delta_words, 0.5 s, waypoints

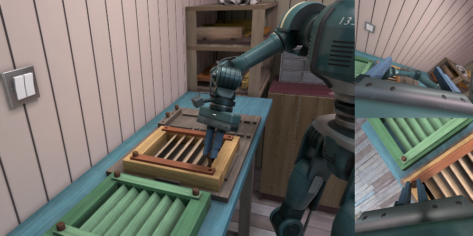R 77 401 714, -25 93 -26, -71 1 71, 16. L 280 -45 699, -75 18 63, 55 -35 76, 110. Base. Camera 529, -1 38 92, 100 4 0

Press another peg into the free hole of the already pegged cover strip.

R down 26 away 1 cw 1 close 15 L right 0 tipaway 0 B500500500
